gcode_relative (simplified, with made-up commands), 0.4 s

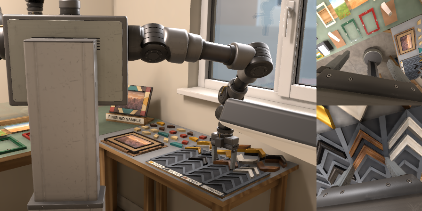R 283 -576 26, -1 0 -100, -80 -61 1, 87. L 587 235 498, 0 0 -100, 0 -100 0, 110. Base. Camera -1146 -184 619, 97 -8 -23, -8 -100 2

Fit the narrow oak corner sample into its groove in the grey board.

T1 G91 G1 X0.4 Y0.4 Z-5.2 A0.0 B0.0 C0.0 S101.9
